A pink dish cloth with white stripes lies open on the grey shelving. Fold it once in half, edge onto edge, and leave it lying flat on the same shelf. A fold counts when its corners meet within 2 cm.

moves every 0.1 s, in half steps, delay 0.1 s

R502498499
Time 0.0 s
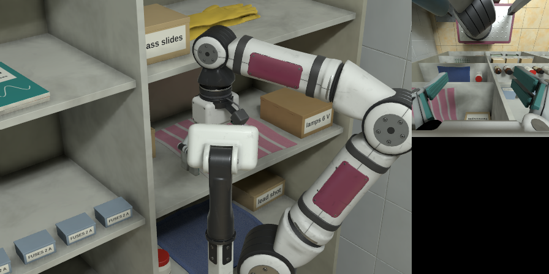C528 R503659531499600500422499437120e581619496

R500502500e495504493
R498510501e487512484
R496522501e483526479
R497534503e483542479
R498544501e486550480
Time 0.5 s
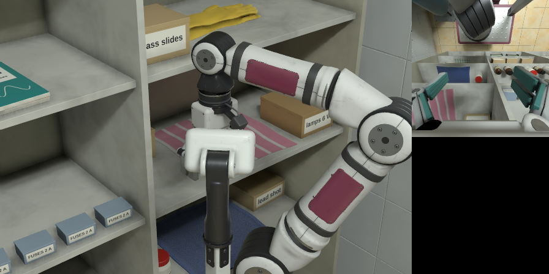C528 R502664532499600500422499437120e578624491

R500550500e489552483
R502544499e491552488
R501536497e493550492
R501536497e493550492
R501538497e493550492
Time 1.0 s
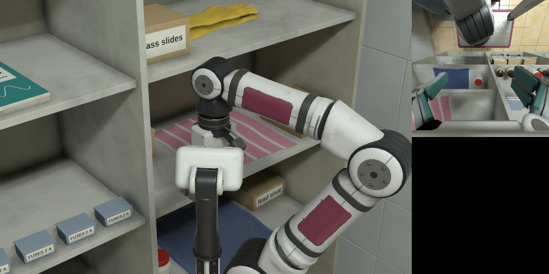C528 R502677532499600500422499437120e575638488

R502534499e491550495
R502534499e492552497
R501540497e493552494
R501540497e493550492
R503536497e493548492
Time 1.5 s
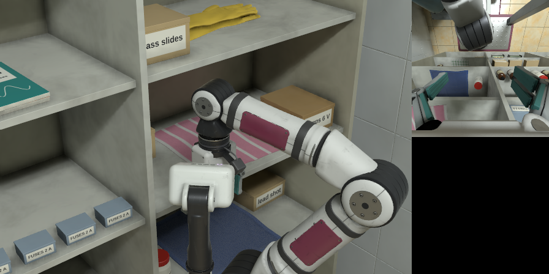C528 R502688532499600500422499437120e573653486

R503534497e493548492
R501534497e490548491
R501534497e489548489
R503528497e487546490
R503518497e487538490
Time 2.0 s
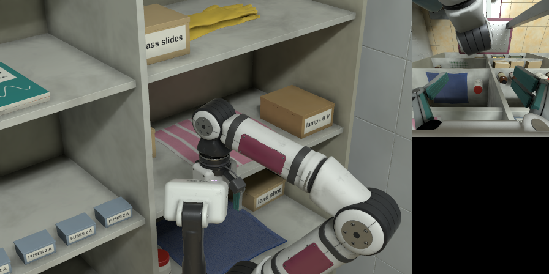C528 R502698531499600500422499437120e571666484

Re490518491
hold
hold
R502500499
hold
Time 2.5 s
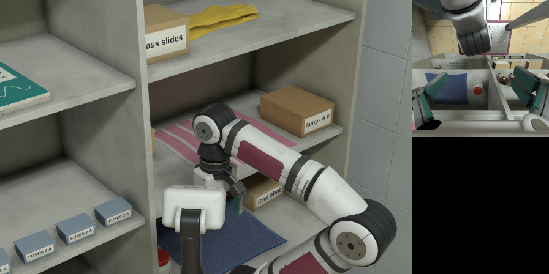C528 R502699531499600500422499437120e570668482

R502498499
R500494511505500502500
R497488536517500511500e518506514
R491478564529500519500e538512530
R487466587538500526500e546516540
R481454600542500531500e551518547
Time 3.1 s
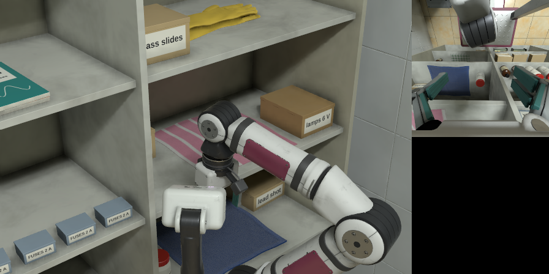C528 R501696542489598515422501437120e576670488

R479448594538500532500e547520548
R481450578533498530500e540520542
R487464550523498521500e528514528
R496480523513500510500e515508511
hold
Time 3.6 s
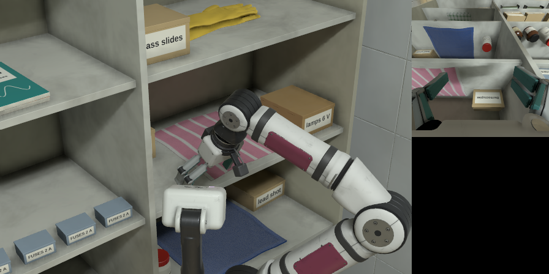C528 R496685561467586540423500437120e584673498

hold
hold
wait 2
R501496497
hold
hold
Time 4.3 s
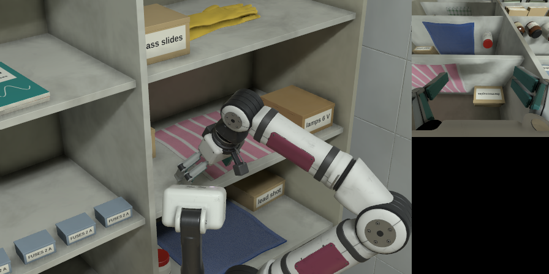C528 R496685562467585541423500437120e584674498

R502496521504500505484
R506496547509498512460
R505498573510498515460
R501500590512498519460
R495502597511498517474e512502541
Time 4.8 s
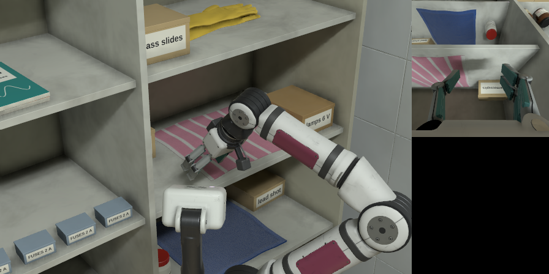C528 R496685577457578546424496436068e587675502

R489504597508498514479
R477506599503496512500
R469504596497496510491
R467504592494496507500e472466576
R464502594494496507494e466468582
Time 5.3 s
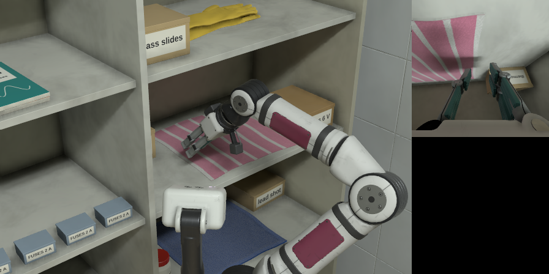C528 R490687603448574544427488433038e583669519

R459502593493496505500e460470584
R456504590493498503500e453472583
R451504588493498503497e445472584
R444506582494498500500e437474581
R440512577493498494500e426476580
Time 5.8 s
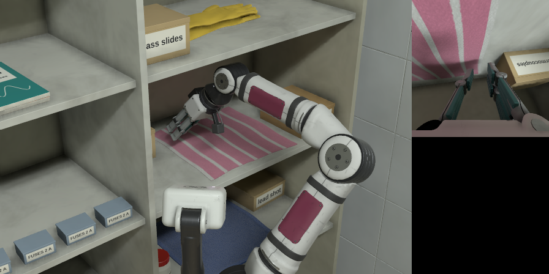C528 R477689628445576536429481432029e569661543

R440516566490498491500e423482577
R452514549490498491500e435490564
R466510533494498491500
R482504515499500496500
R494498502
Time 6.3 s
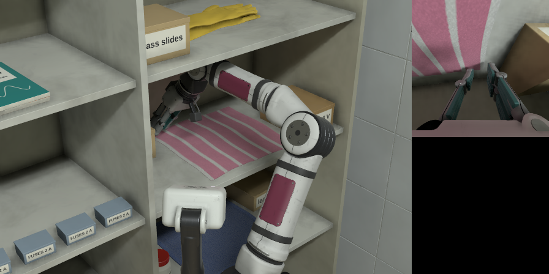C528 R465693640451582530429482432029e554659558

hold
hold
hold
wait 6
R494502502493498494500
R490508506487496488500
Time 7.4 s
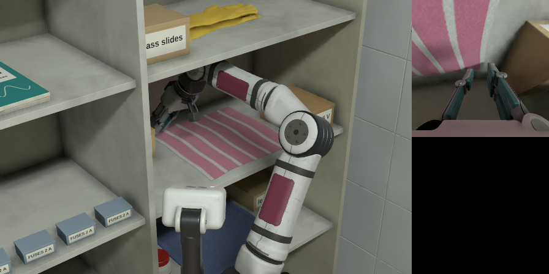C528 R465693640451582529429482432029e553659559

R490518506489496489500
R495522504493498494500
R498518501
R499510498
R500506496
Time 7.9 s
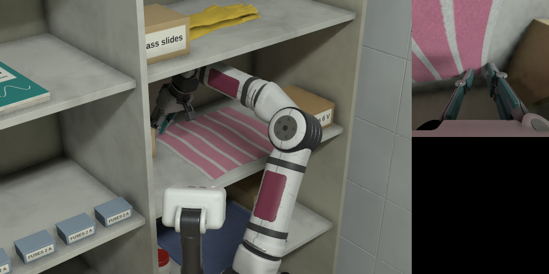C528 R463698642456587523429482432028e549660564

hold
hold
R502504499496500501494
R505502502493500505487
R508502503492500507500
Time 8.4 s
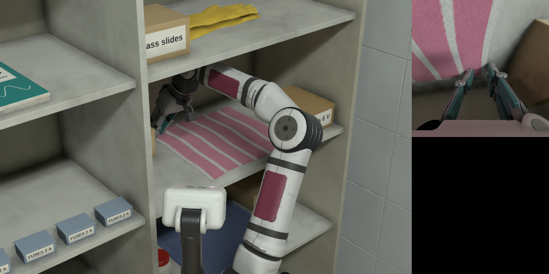C528 R464698642455587522429481432021e550660565

R509500505493500509494
R509500505494500507500
R507500506497500503492
R506500504
R508500503
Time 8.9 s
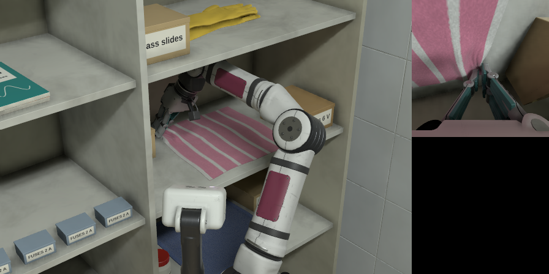C528 R465698644450585518431474433000e552663568

hold
hold
R502500499
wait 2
R497490493506500500515
R492480486513502499529
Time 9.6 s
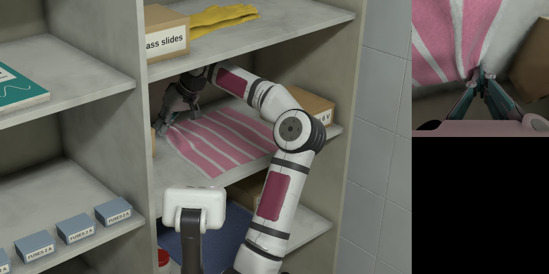C528 R466698645450585518431474433000e552663567

R489472483517504500500
R492474484515502500500
R496482489509500501500
hold
hold
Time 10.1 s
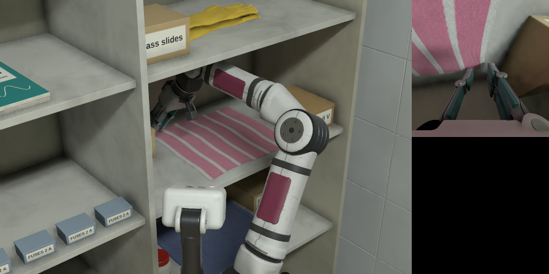C528 R464694641451582528430481431029e552659560

hold
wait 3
R498500501496496495500
R496504501490492491500
R496512501491494493500
R500520500494496496500
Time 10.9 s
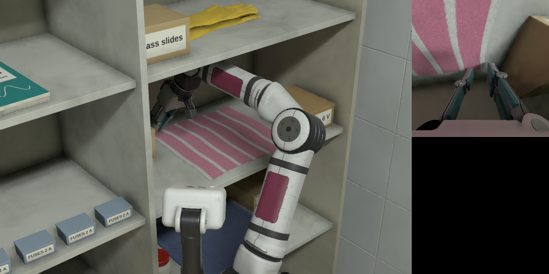C528 R463695642453585522431481430029e549660565

R501516497497498497500
R499508498497500499496
R502502499497500503500
R505502502494500507491
R509502505491500510500
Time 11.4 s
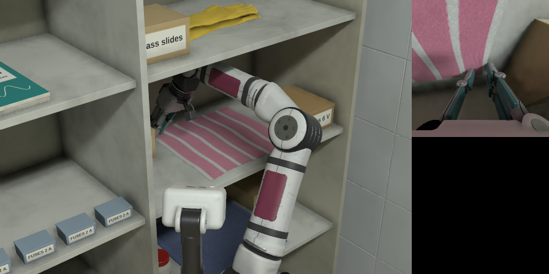C528 R463698642453586519432479430022e550662567

R509500505487500511494
R509502505487500511500
R506500504491500510496
R506502504
R506502504498500501495
